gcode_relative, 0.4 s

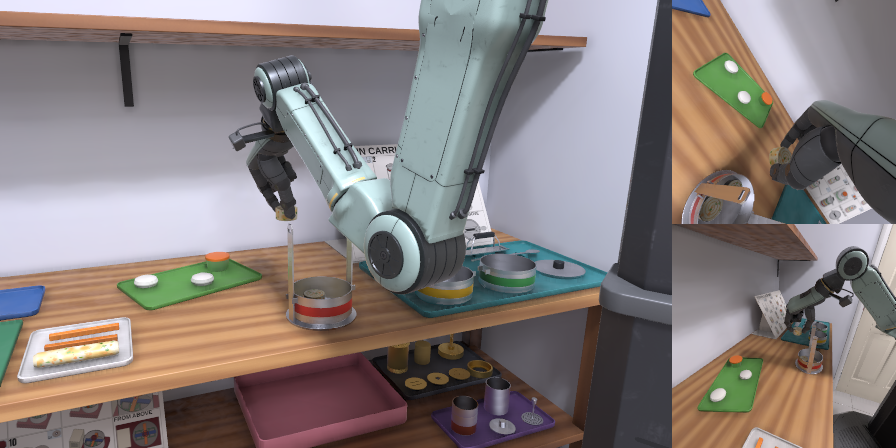R 530 -196 201, -14 -29 -95, 92 -38 -2, 16, tips 20 32 149, 20 82 150, 9 53 80, -13 50 71. Base. Camera -114 542 433, 56 -79 -26, -82 -58 1

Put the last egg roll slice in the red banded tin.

G91 G1 X-64.1 Y-12.8 Z13.7 A-0.2 B-0.3 C-16.0 S1.4
